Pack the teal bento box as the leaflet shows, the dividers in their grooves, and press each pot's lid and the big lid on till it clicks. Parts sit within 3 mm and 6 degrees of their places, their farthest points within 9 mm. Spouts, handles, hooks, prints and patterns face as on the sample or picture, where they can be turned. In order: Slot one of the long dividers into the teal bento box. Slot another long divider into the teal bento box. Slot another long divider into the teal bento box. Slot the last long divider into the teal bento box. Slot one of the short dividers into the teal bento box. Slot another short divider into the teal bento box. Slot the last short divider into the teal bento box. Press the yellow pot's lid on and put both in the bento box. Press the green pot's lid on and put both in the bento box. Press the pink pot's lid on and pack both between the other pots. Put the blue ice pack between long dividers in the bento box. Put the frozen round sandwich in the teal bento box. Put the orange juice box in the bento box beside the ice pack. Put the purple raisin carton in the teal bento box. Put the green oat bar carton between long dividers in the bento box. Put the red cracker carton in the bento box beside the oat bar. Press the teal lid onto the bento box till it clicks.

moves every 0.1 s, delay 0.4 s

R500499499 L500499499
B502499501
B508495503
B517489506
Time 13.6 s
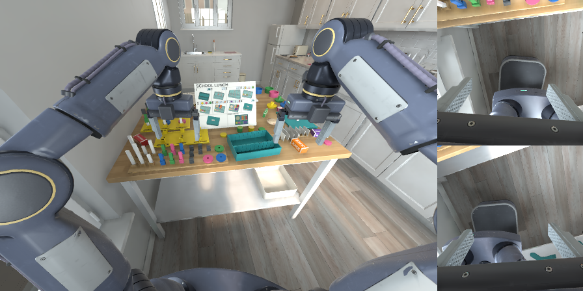C540 R554566335500600500600500492110e572540267 L467569345500600500600500493110e435540280 E504539

B525483508
B533478511
B539475514
B546471516
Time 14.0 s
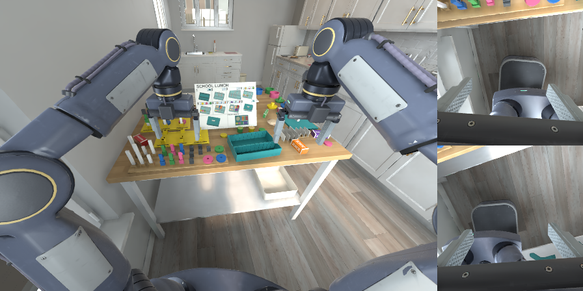C540 R554565336500600500600500492110e572540267 L467569346500600500600500493110e435540280 E504539

B552467518
L501500500 B555465519
B558463520
R500500499 B558463520
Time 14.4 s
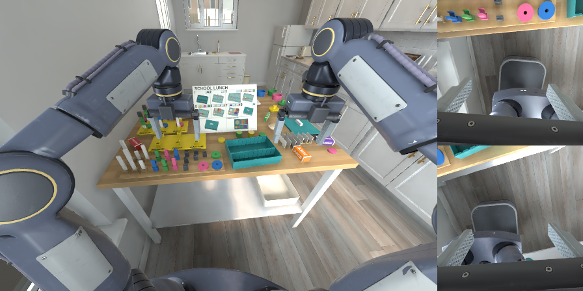C540 R554565336500600500600500492110e571540265 L467569346500600500600500493110e434540279 E504539

B559462520
B558463520
B556465519
B553467519
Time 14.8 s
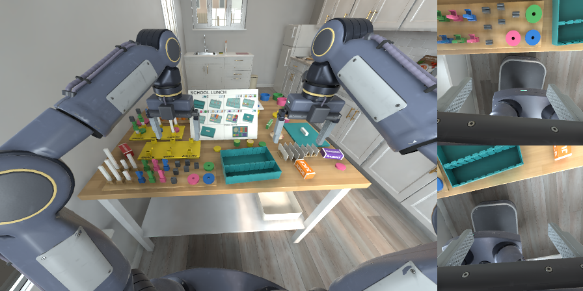C540 R554565336500600500600500492110e570540264 L467569346500600500600500493110e433540278 E504539

B547470516
B541473514
B535477512
B526483510
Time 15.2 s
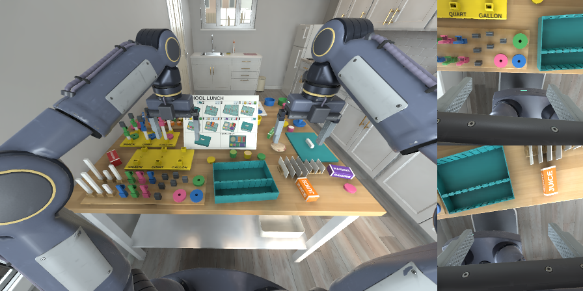C540 R554566335500600500600500492110e572540267 L467569345500600500600500493110e435540280 E504539

B519488507
B511493504
hold
hold
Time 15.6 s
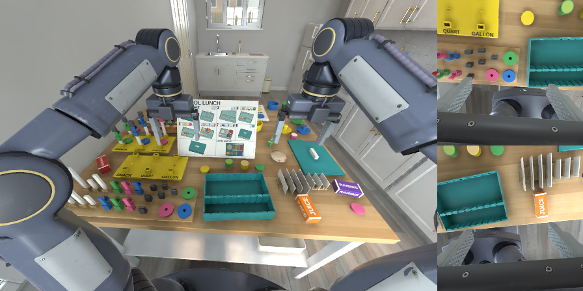C540 R554566335500600500600500492110e571540264 L467569345500600500600500493110e433540278 E504539

hold
hold
hold
hold
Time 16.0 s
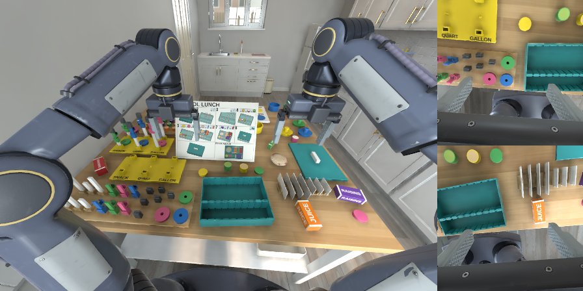C540 R554566335500600500600500492110e572540266 L467569345500600500600500493110e435540280 E504539

hold
E499501
E483507
E456518
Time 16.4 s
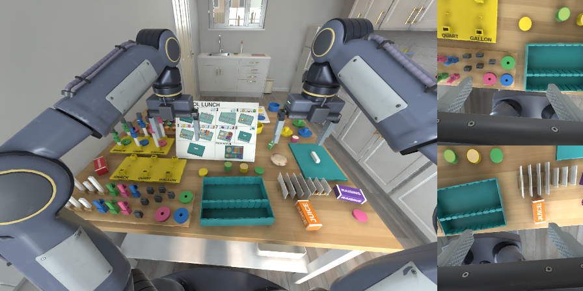C540 R554566335500600500600500492110e572540267 L467569345500600500600500493110e435540280 E504539

E428530
E416535
E427531
hold
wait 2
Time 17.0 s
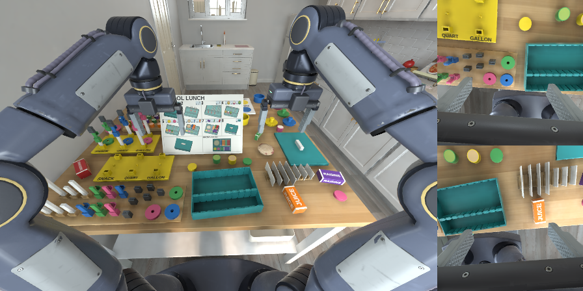C542 R544565341500600500600500502110e569539274 L456569342500600500600500503110e430539274 E499541

hold
hold
hold
hold
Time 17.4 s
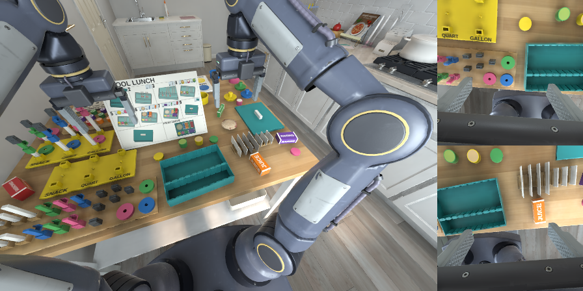C549 R511563350500600500595500531110e554537294 L426566327500600500595500531110e421537254 E482549

R501505501500500500460 L496500497
R502512503500500500460 L491500494
R503524506500500500460 L482499490
R504534509500499500500 L473499486
R506544511500499500460 L464499482
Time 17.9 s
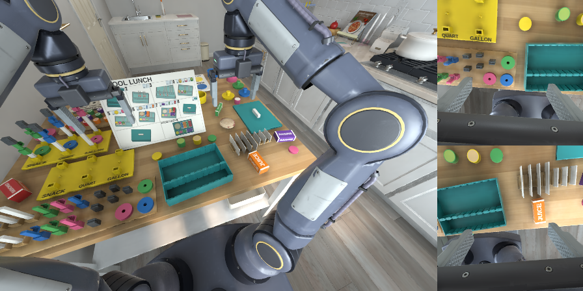C549 R510563351500600500595500531110e553537294 L425566326500600500595500532110e421537254 E481549

R507549513500499500460 L460499480
R506550514501498500460 L464499481
R506551515501498500460 L470500484
R507552515500498500473 L478500488
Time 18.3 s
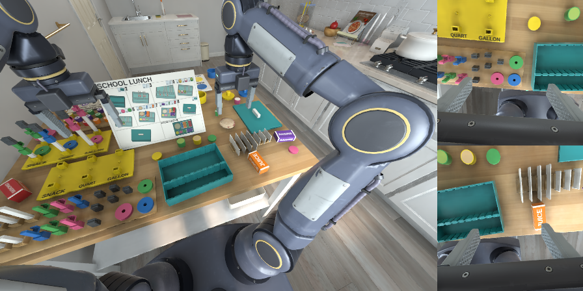C549 R511575354500600500595500532083e555537293 L416566322500600500595500532110e419537250 E481549

R507550514 L488499493
R507545513501499500500 L495499496
R505538510
R503528507
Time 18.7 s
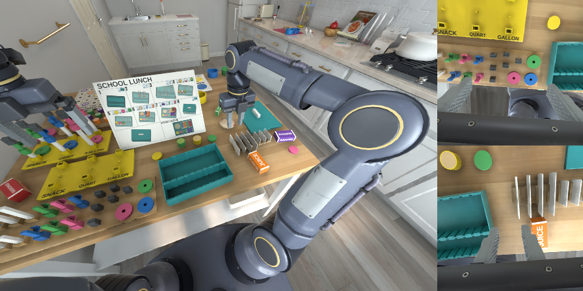C549 R514594360500600500594500534033e556538294 L403566315500600500595500532110e417537244 E481549

R503517504
R502506501
hold
R500500499
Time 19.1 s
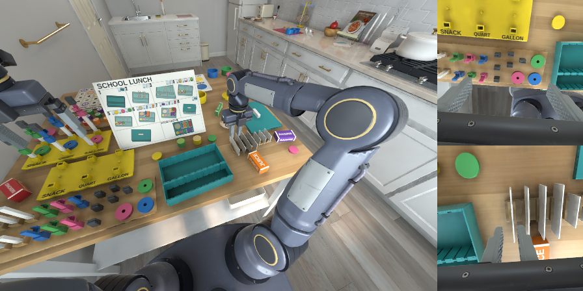C549 R516616366501600500593499536020e555539299 L399566313500600500595500532110e416537243 E481549

hold
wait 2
R500498499
L500499498
hold
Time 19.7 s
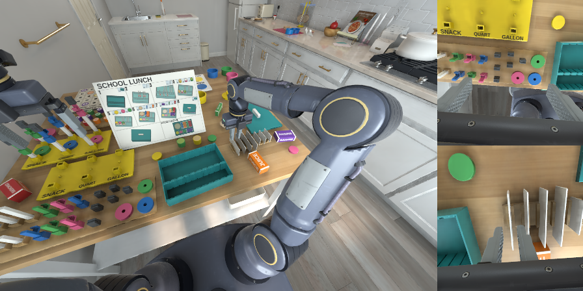C549 R517619367500600501593499536020e554540301 L400566313500600500595500532110e416537243 E481549

hold
R501499499
hold
R501502499
R501507499
R501514499499500501500
R501521499
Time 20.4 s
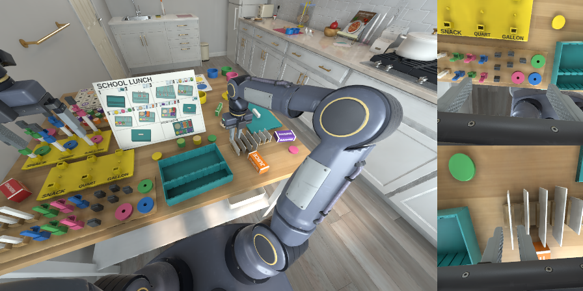C549 R517618367500600501593499536020e554540301 L399566313500600500595500532110e416537243 E481549

R501522499
R500516499
R500509499
hold
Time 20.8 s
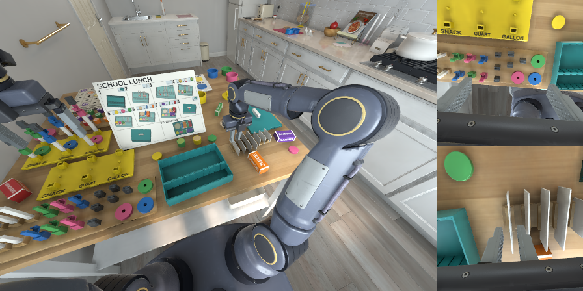C549 R517623367500600500593500536020e554540302 L399566313500600500595500532110e416537243 E481549

hold
R500500499500500500492
hold
hold
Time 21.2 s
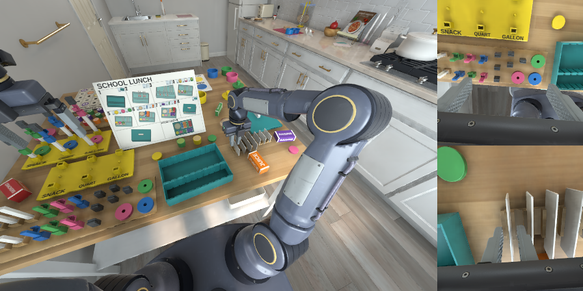C549 R517629367500600500593501536020e554541304 L399566313500600500595500532110e416537243 E481549

R501499499500500500494
hold
R500499499500500500497
hold
hold
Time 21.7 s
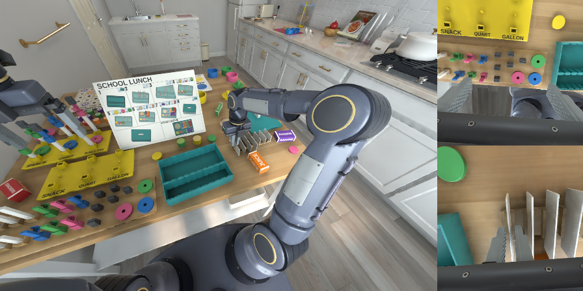C549 R517629367500600499593501536006e553541304 L399566313500600500595500532110e416537243 E481549

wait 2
R501494500
R501486500
R500475499
R499467498
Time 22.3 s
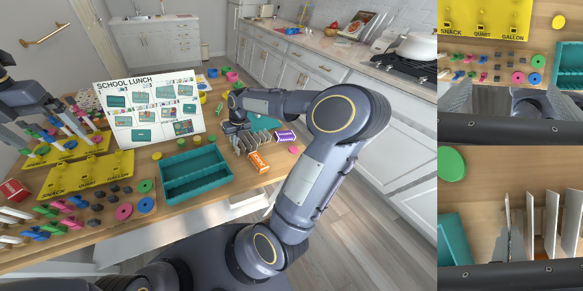C549 R517629367500600499593500536002e553541304 L399566313500600500595500532110e416537243 E481549

R493468495
R486474491501500500500
R474483484
R462489478501499500500
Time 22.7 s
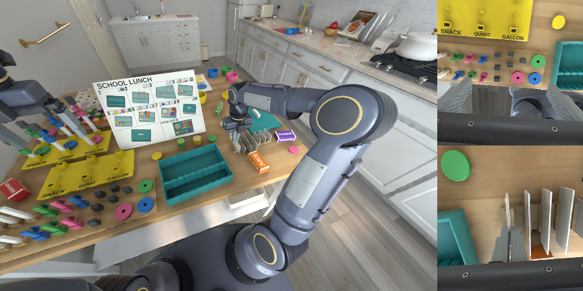C549 R517624367500600499593501536002e554540302 L399566313500600500595500532110e416537243 E481549

R455495473502498501500
R454498472
R454499472502499501500
R454500473502498501500
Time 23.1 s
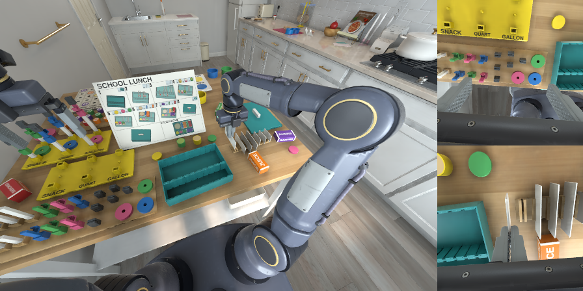C549 R509612362500600501593500536002e554539299 L399566313500600500595500532110e416537243 E481549

R453500472
R454501472501499501500
R459503476501499501500
R466505479501499501500
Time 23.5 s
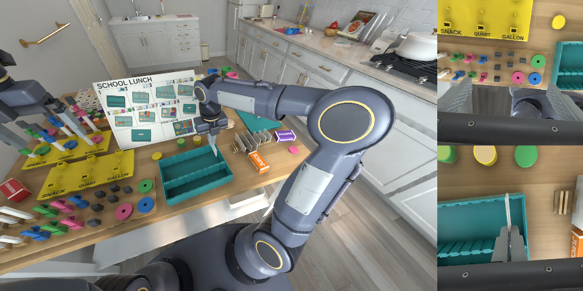C549 R489611351499600503593500538002e549538299 L399566313500600500595500532110e416537243 E481549

R476506485501499501500
R488506492
R496504496
hold
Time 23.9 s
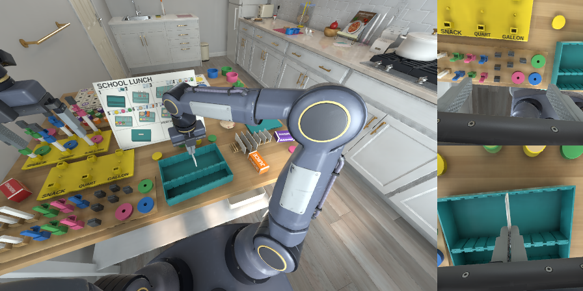C549 R470613340498600505592500540002e541538301 L399566313500600500595500532110e416537243 E481549

hold
hold
hold
R501503499
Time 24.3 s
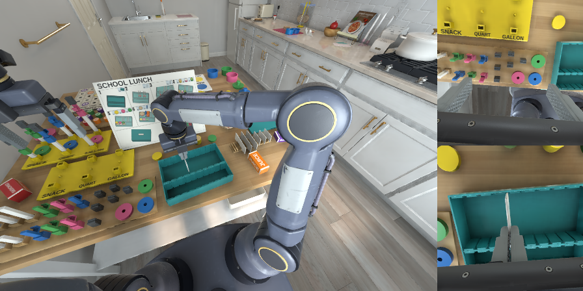C549 R465615337497600506592500540002e536539302 L399566313500600500595500532110e416537243 E481549

R501505498501501500500
R501506498
R501504499
R501503499
R501503499
R501502498
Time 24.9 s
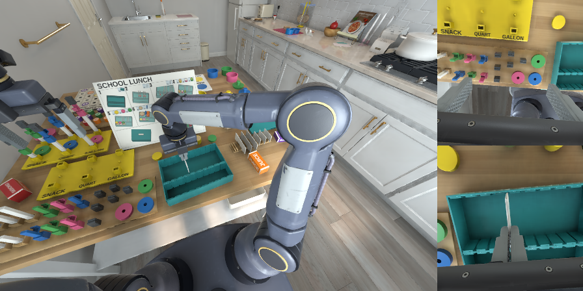C549 R465616337497600506592500539002e536539302 L399566313500600500595500532110e416537243 E481549

R501502498
R501503499499500500500
R501505499
R501507500498500499500
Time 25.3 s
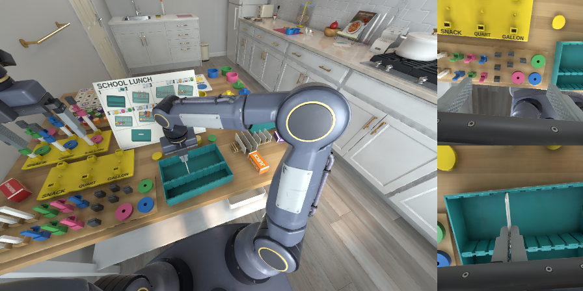C549 R465618336497600507592500539002e536539302 L399566313500600500595500532110e416537243 E481549

R500509500497500499500
R500512500496500499500
R500515499496500499500
R500517499
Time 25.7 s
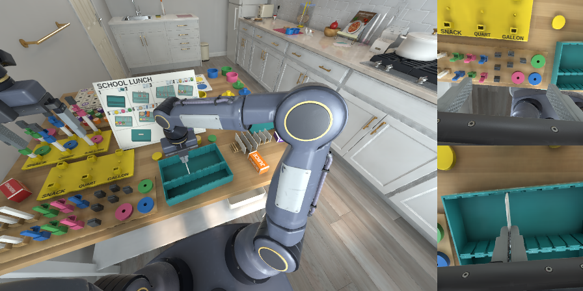C549 R465620337498600506592500540002e535539302 L399566313500600500595500532110e416537243 E481549

R501516499
R501514499500500500500 L501499499
R501511499
R501507499
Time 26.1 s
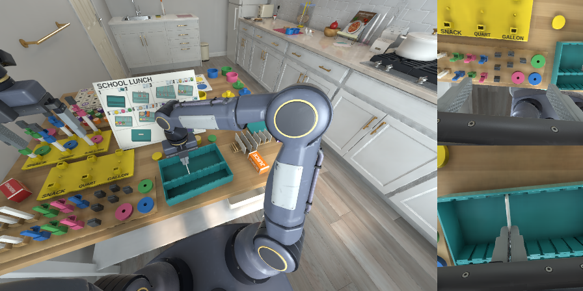C549 R465624337500600501592500540002e533540305 L399566313500600500595500532110e416537243 E481549

R501504499
hold
hold
R501503499500500500511
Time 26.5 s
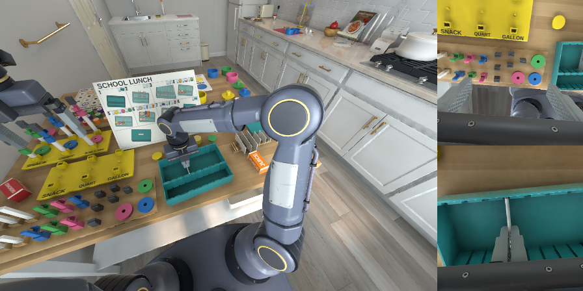C549 R465629337500600500592500540002e531541307 L399566313500600500595500532110e416537243 E481549

hold
hold
R500502499
hold
hold
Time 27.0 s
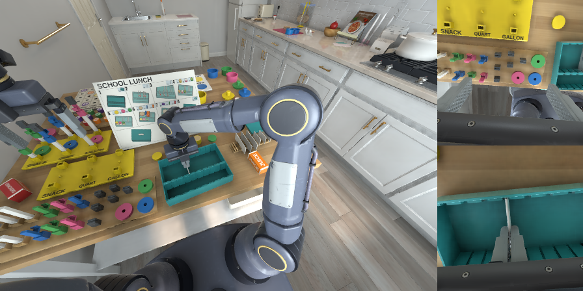C549 R465630337500600500592500540002e531541307 L399566313500600500595500532110e416537243 E481549

R501496499
R501491499
R502484500501500500507
R505477502
R514475507
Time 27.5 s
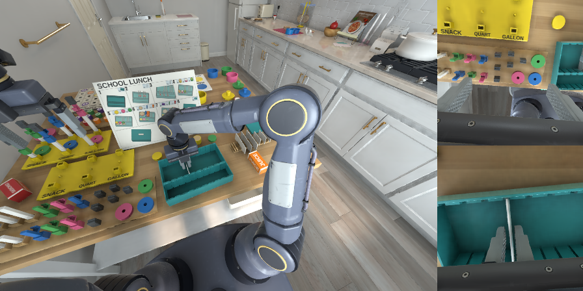C549 R465631337500600500592500540013e531541307 L399566313500600500595500532110e416537243 E481549

R527480514
R538488521499501500500
R544493523499502500500
R546497524
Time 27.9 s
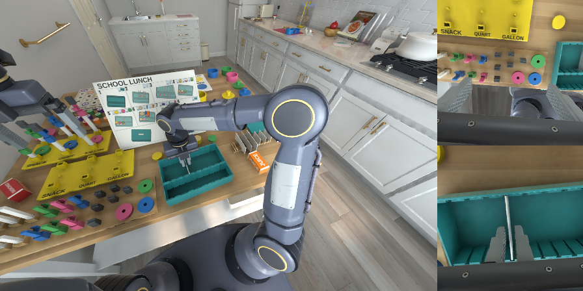C549 R465626337500600500592500540013e533540305 L399566313500600500595500532110e416537243 E481549

R548499525501502500500
R547499525
R547499525500501500500
R547499526500501500500
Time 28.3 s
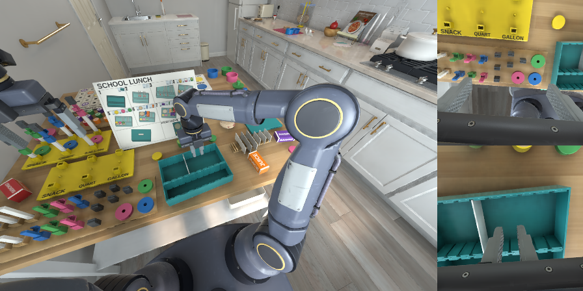C549 R480618345500600500592500538020e542539303 L399566313500600500595500532110e416537243 E481549

R546499525500502500500
R545499524
R540500521
R530499516
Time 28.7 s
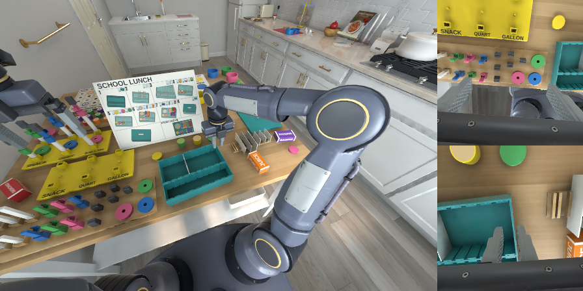C549 R500618356500600500593500537020e551539300 L399566313500600500595500532110e416537243 E481549

R521499510
R511499505
hold
hold
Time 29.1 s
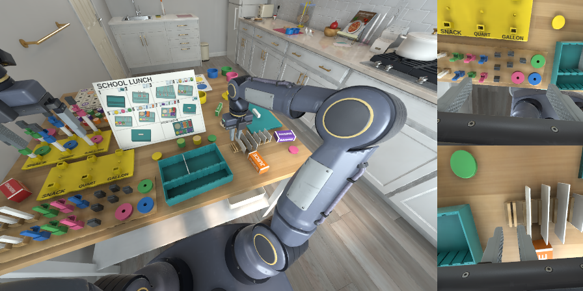C549 R518618366499600500594501535020e555540300 L399566313500600500595500532110e416537243 E481549

hold
hold
R500505499
R500511499
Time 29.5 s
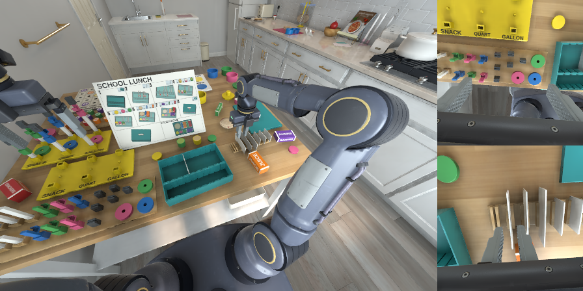C549 R524618370499600500594501535020e556540301 L399566313500600500595500532110e416537243 E481549

R501518499
R501523499
R501520499
R500513499
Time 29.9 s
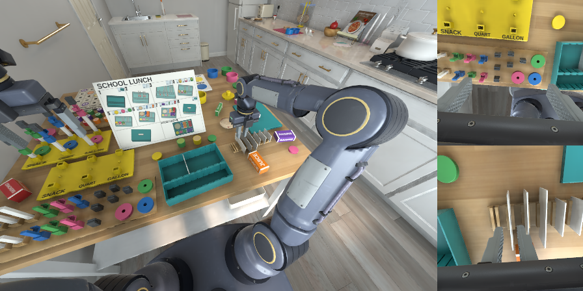C549 R524619370500600500594500535020e556540301 L399566313500600500595500532110e416537243 E481549

R500506499501500499500
hold
R500499499500500500500
R500499500500500500492
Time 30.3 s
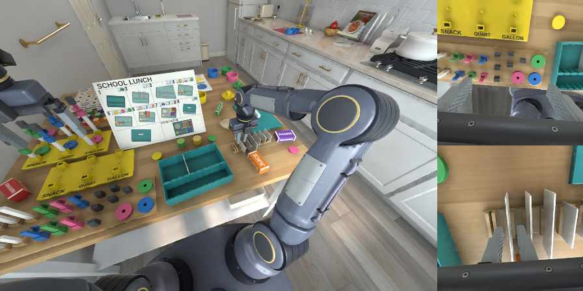C549 R524628370500600500594500535020e555541303 L399566313500600500595500532110e416537243 E481549

hold
hold
hold
R501499499500500500495
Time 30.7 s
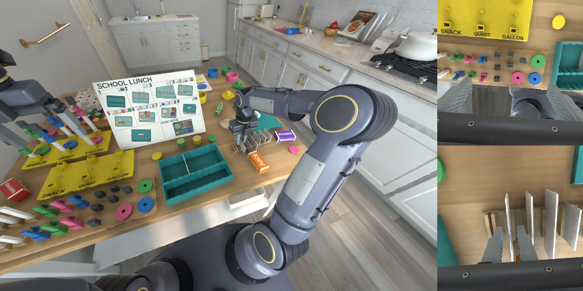C549 R524629370500600500594500535020e555541304 L399566313500600500595500532110e416537243 E481549

hold
R500499499500500500497
hold
hold
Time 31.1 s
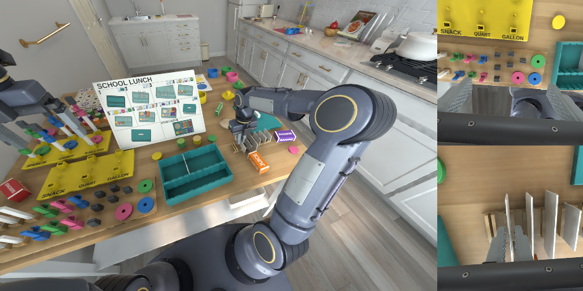C549 R524629370501600500594499535005e555541304 L399566313500600500595500532110e416537243 E481549

hold
R501494499
R501487499
R500475499
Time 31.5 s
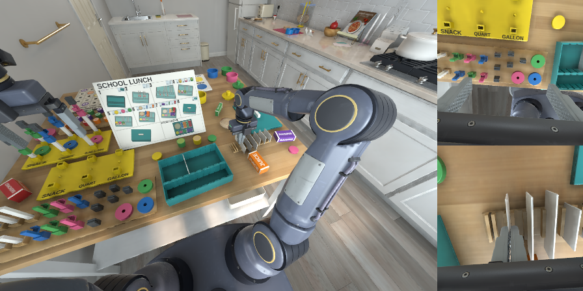C549 R524629370501600500594499535002e555541304 L399566313500600500595500532110e416537243 E481549

R499467498
R493467495
R485473491
R472483484501499501500
R460490477
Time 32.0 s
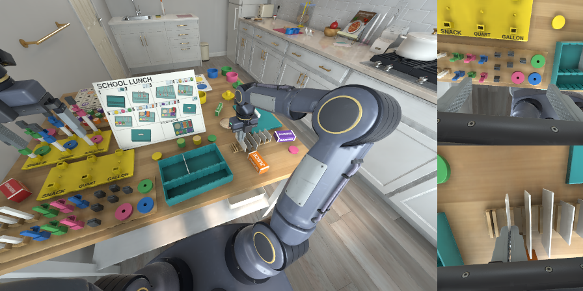C549 R524624370501600500594499535002e556540302 L399566313500600500595500532110e416537243 E481549

R454495472502499501500
R453498472502499501500
R453500473502498501500
R452500473
